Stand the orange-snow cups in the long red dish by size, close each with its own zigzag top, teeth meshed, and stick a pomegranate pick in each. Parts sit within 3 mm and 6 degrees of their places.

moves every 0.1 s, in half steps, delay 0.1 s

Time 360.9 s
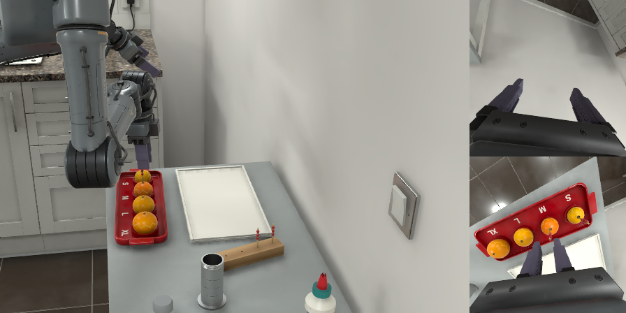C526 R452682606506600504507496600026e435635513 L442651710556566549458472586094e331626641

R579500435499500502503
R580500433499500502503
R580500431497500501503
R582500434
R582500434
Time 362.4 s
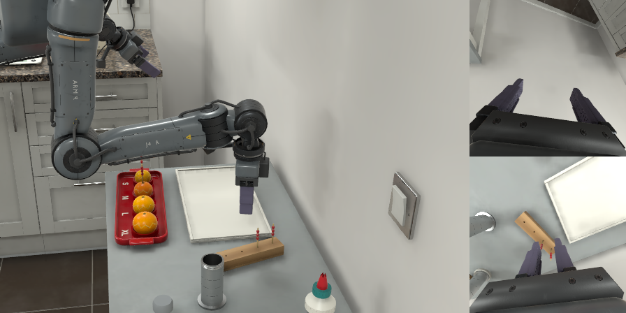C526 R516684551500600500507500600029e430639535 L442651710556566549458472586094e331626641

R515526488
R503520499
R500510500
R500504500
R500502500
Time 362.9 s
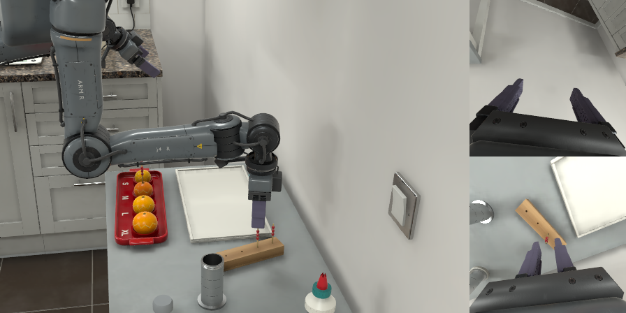C526 R520689549500600500507500600029e431639536 L442651710556566549458472586094e331626641

hold
hold
hold
R499508502
R499520502
R499532502
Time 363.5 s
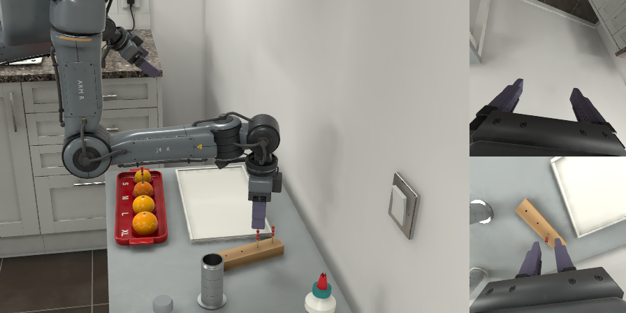C526 R520690549500600500507500600029e430639537 L442651710556566549458472586094e331626641

R502536501
R500530500
R500520500
R500510500
R500504500
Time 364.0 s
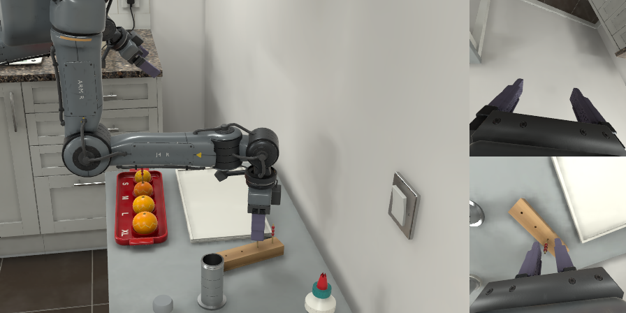C526 R520697549500600500507500600029e430639538 L442651710556566549458472586094e331626641

hold
R500500500500500500479
hold
hold
hold
hold
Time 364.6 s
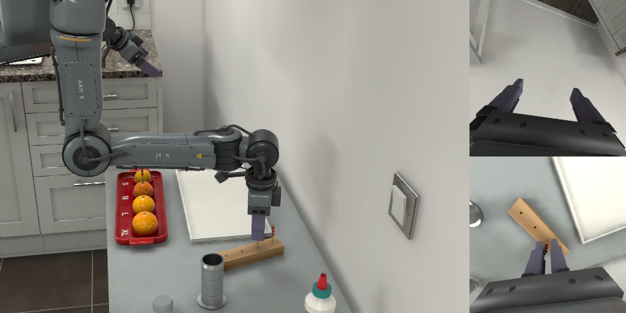C526 R520698549500600500507500600007e430639538 L442651710556566549458472586094e331626641

hold
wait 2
R500486500
R500468500
R498448499
R493434502
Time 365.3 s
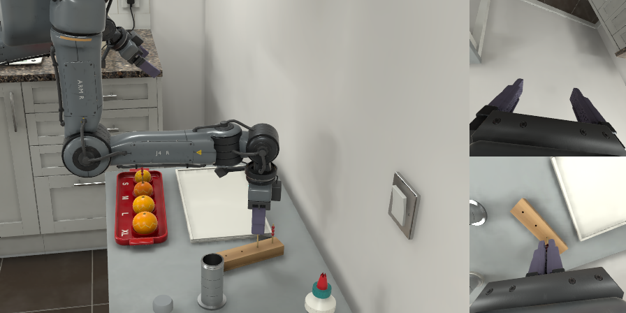C526 R520691549500600500507500600007e430639537 L442651710556566549458472586094e331626641

R470436517
R445446535502500501500e456498497
R422470546e437494498
R411492552
R409500552
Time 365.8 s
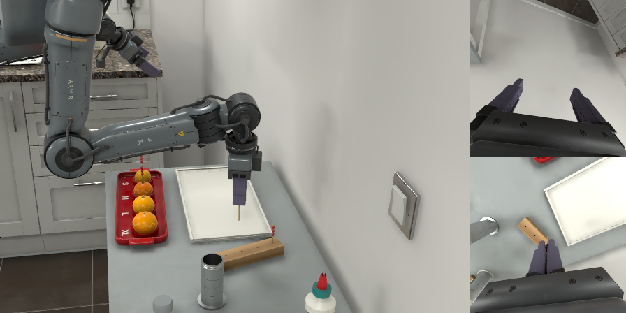C526 R504680558500600500507500600007e418638533 L442651710556566549458472586094e331626641

R409502552502500501500
R408502554504500501500
R405502555
R408500554
R410500554
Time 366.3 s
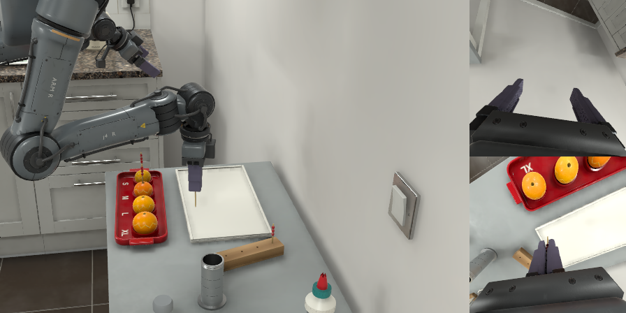C526 R478680573500600501507499600007e406632518 L442651710556566549458472586094e331626641

R409500556504500501500
R409500556
R410500554
R418502549502498501500
R443508533
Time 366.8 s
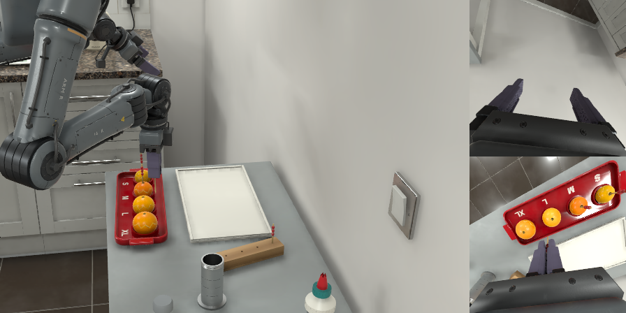C526 R454680587500600503506497600007e416630504 L442651710556566549458472586094e331626641

R470512519
R488510509
R498506506
hold
hold
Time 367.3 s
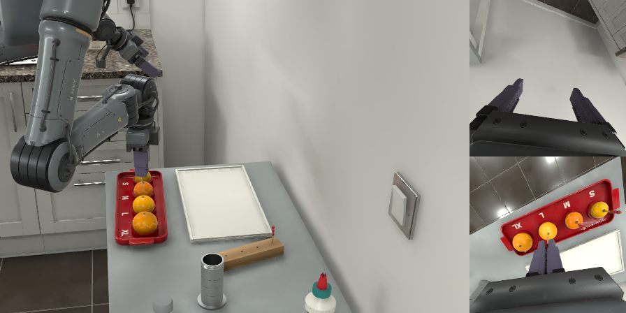C526 R449682590499600504506497600007e419630503 L442651710556566549458472586094e331626641

R500500500
hold
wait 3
R500512500
R500522500
R500532500
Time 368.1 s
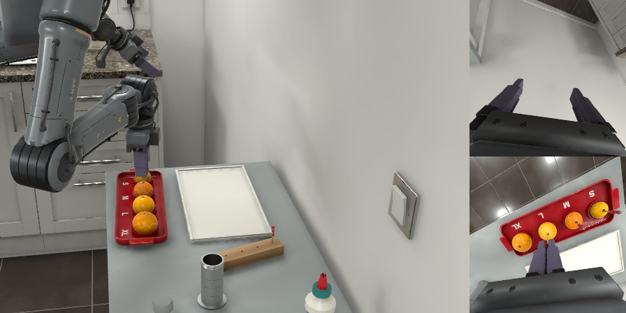C526 R449683590499600504506496600007e419630503 L442651710556566549458472586094e331626641

R501536503
R499530502
R500518500
R501510498
R501506498
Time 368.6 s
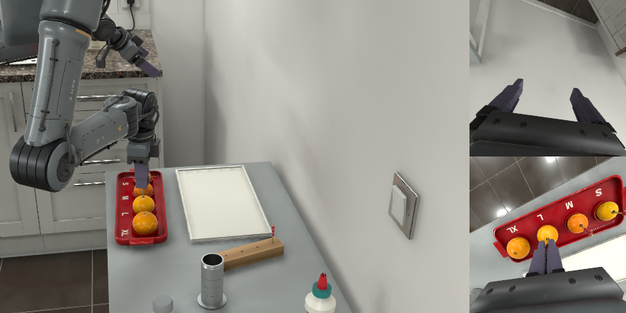C526 R449690591499600503506497600007e418630504 L442651710556566549458472586094e331626641

hold
R500500500500500500504
hold
hold
R499500497
R499500497500500500519
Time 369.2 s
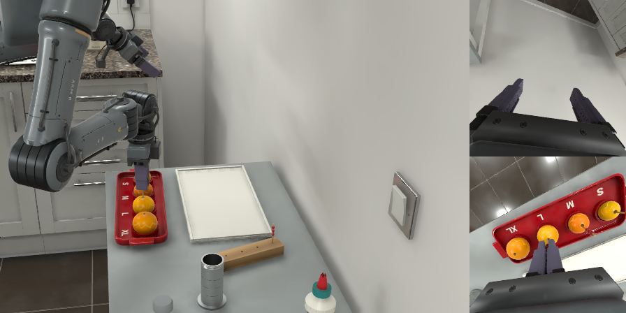C526 R450691590499600504506496600008e418630504 L442651710556566549458472586094e331626641

hold
hold
hold
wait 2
R501484498
R504468495500500500503
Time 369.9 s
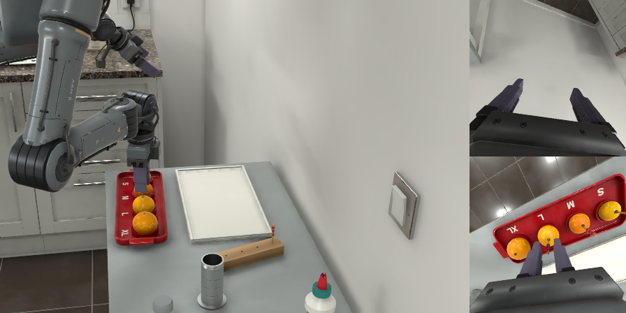C526 R449691590499600504506497600026e418630503 L442651710556566549458472586094e331626641

R521458489
R544458478
R571472468
R591490461498500499500
R599500457
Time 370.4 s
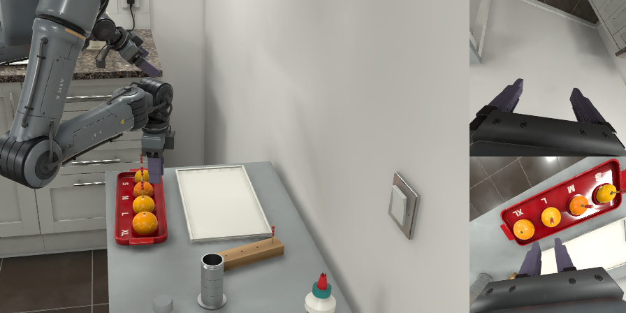C526 R464681583499600503506497600029e408630510 L442651710556566549458472586094e331626641

R599502455
R600500453496502499500
R600500453
R602500454
R599500455
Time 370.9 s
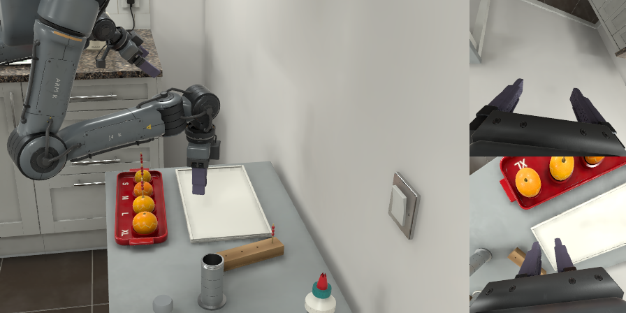C526 R488682572499600502507498600029e409635525 L442651710556566549458472586094e331626641

R601500456
R601500456496500499500
R599498455
R599500457
R589510460
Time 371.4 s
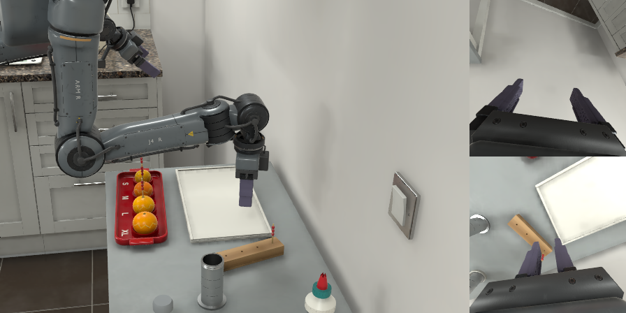C526 R518682558499600501507499600029e431639538 L442651710556566549458472586094e331626641

R574522465
R544528480
R517528494
R503520499
R500510500
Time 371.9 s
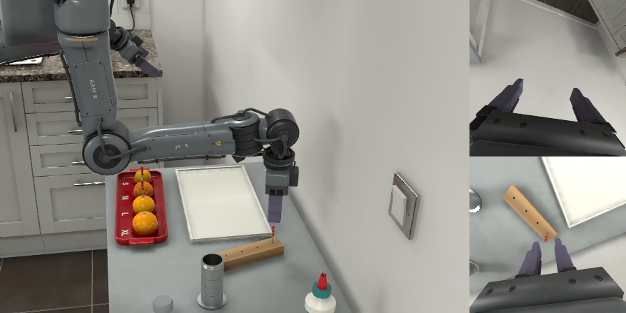C526 R529688553499600501507499600029e440639540 L442651710556566549458472586094e331626641

R500504500
R500502500
R500500500498500499500
R500500500
hold
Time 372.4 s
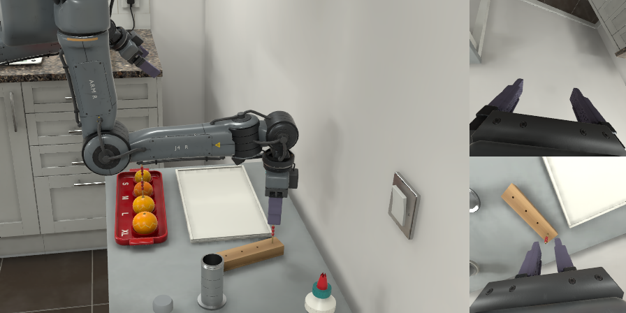C526 R529689553500600500507500600029e440639540 L442651710556566549458472586094e331626641

hold
R500508500
R498520499
R497532501
R499536502
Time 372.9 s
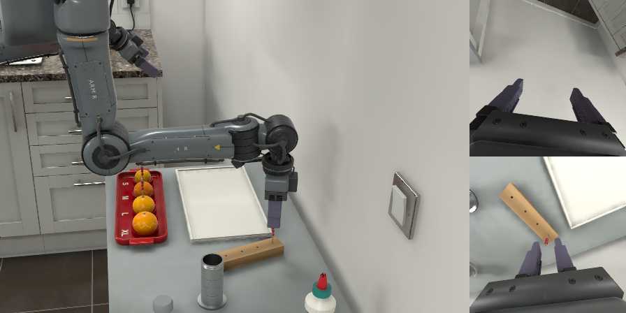C526 R529692553500600500507500600029e440639540 L442651710556566549458472586094e331626641

R500530500
R500520500
R500512500
hold
hold
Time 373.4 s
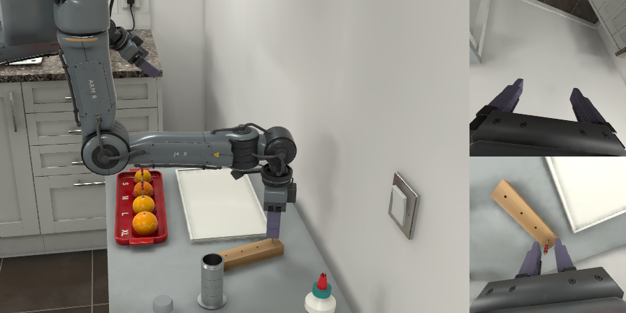C526 R529698553500600500507500600029e439639540 L442651710556566549458472586094e331626641

R500498500500500500479
hold
R500500500
hold
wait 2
R500500500500500500497
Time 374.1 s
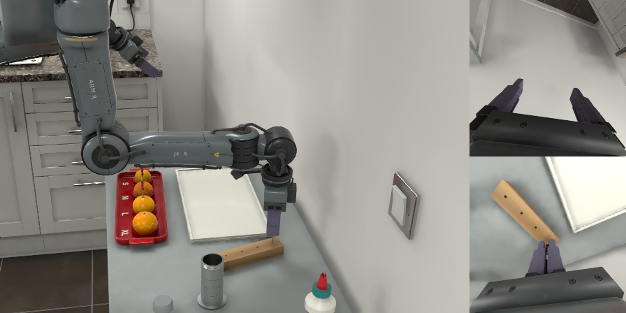C526 R529698553500600500507500600007e439639540 L442651710556566549458472586094e331626641

hold
hold
R500486500
R500468500
R500450500
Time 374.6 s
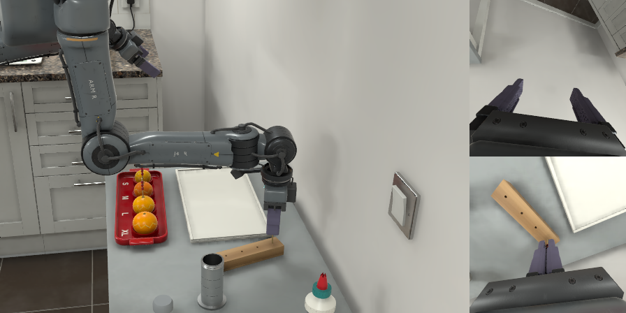C526 R529696553500600500507500600006e439639540 L442651710556566549458472586094e331626641

R496438501
R475432506
R450436509502500501500e459502502
R422462514e431502502
R403488520
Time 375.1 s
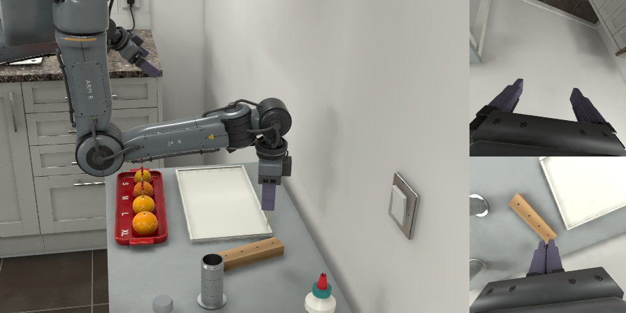C526 R523680554500600500507500600006e435639539 L442651710556566549458472586094e331626641

R396502522
R397502520502500501500
R399500521
R396502522503500503500
R399502521
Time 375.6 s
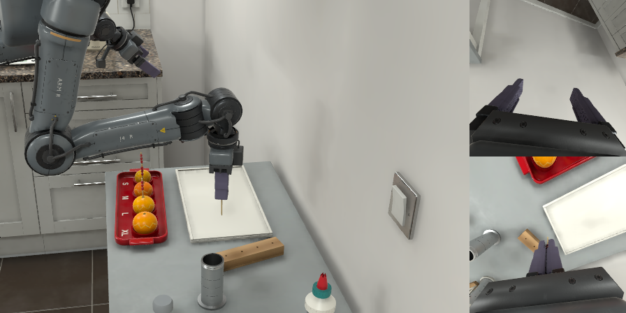C526 R493679561500600501507499600006e405634531 L442651710556566549458472586094e331626641

R399500521
R399500521502498501500
R399500519
R401500519502500501500
R410502518
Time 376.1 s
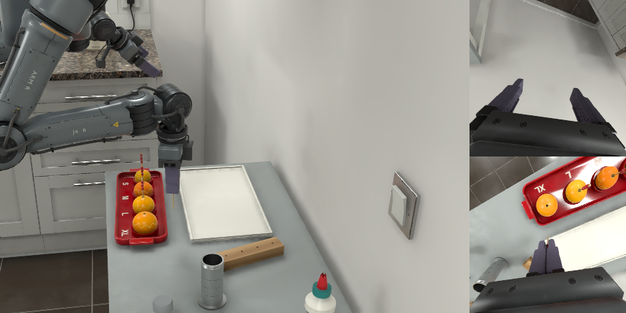C526 R468679566499600503506498600006e392625516 L442651710556566549458472586094e331626641

R439508514502500501500
R469512508
R487510506
R495506502
R498502499
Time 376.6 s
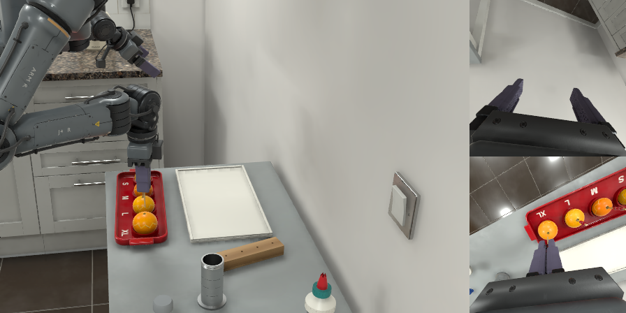C526 R453680569499600503507497600006e393618500 L442651710556566549458472586094e331626641

hold
hold
hold
hold
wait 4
R501512503
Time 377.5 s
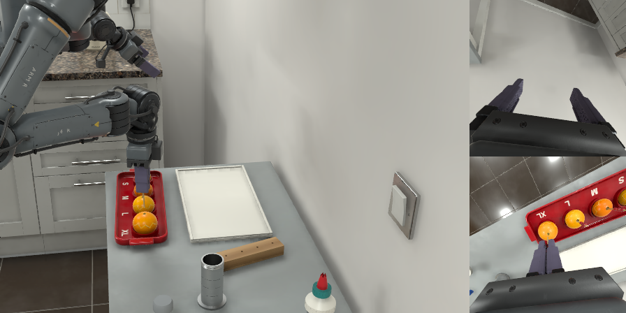C526 R453681569499600503506497600006e393618500 L442651710556566549458472586094e331626641

R501524503501500503500
R499534502
R497538503
R502532501
R502520501
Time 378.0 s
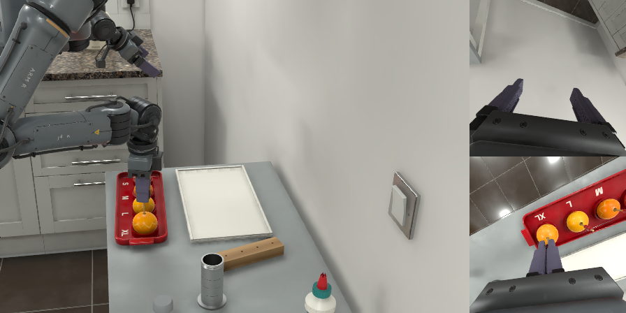C526 R453688569498600504506496600006e392619502 L442651710556566549458472586094e331626641

R500510500
R499506497
hold
R500500500500500500504
hold
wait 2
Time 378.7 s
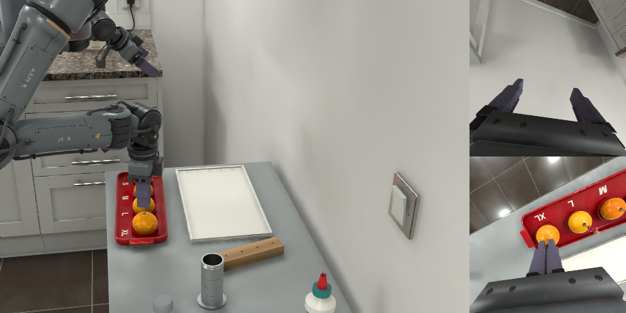C526 R453691569498600504507496600006e392620503 L442651710556566549458472586094e331626641

hold
hold
hold
R501500498
R501500498500500500516
R499500497
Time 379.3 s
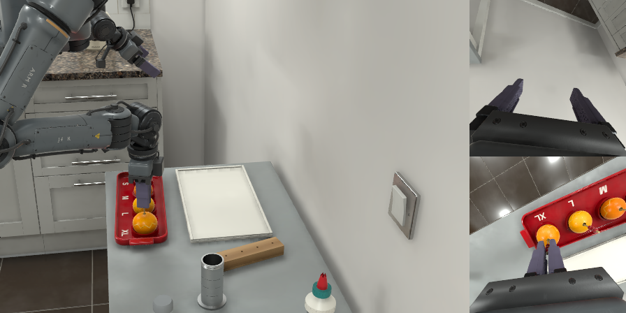C526 R453691569498600504507496600024e392620503 L442651710556566549458472586094e331626641

hold
R500500500
hold
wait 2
R501488498
R501472498500500500540
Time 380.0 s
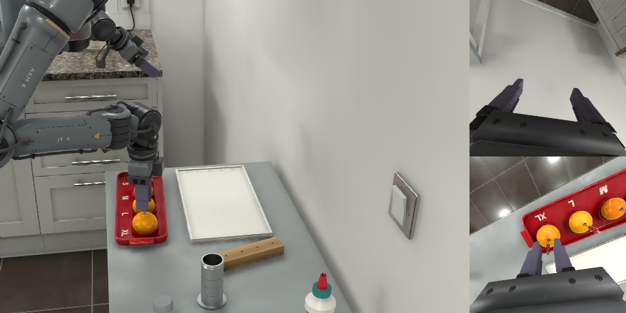C526 R453690569498600504506496600026e392619503 L442651710556566549458472586094e331626641

R499452502500500500540
R499438508498498499540
R497446533498486499540
R495464560496474499540e569538504
R495474571497472497540
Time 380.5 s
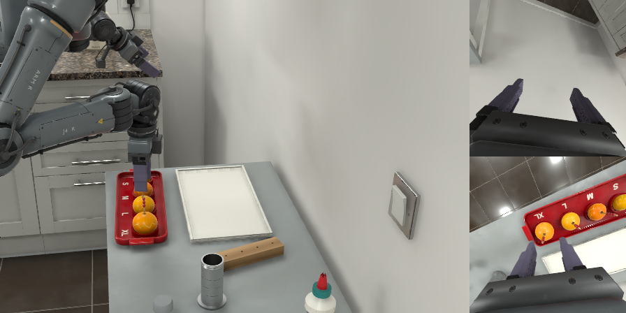C526 R452677576498600502496498600062e401623501 L442651710556566549458472586094e331626641

R496478564497474497532
R495484547498480499500
R498492529498488499500
R497496514
R498498506500498500500
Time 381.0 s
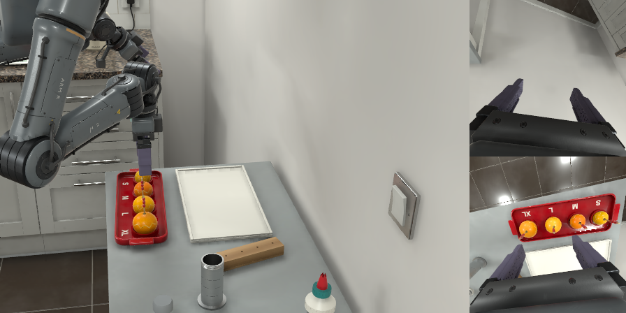C526 R452673587501600500481500598094e411630507 L442651710556566549458472586094e331626641

hold
hold
hold
hold
hold
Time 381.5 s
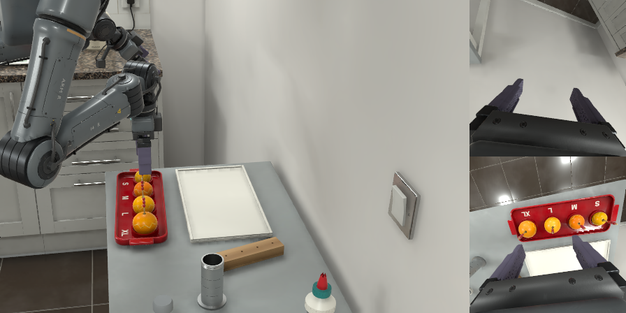C526 R451673587500600500481500598094e411630507 L442651710556566549458472586094e331626641

hold
hold
hold
hold
hold
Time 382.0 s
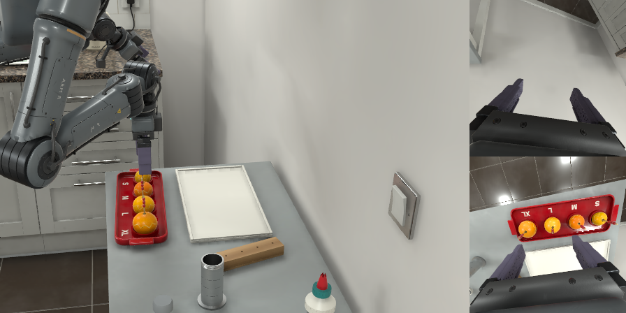C526 R451673587500600500481500598094e411630507 L442651710556566549458472586094e331626641

done
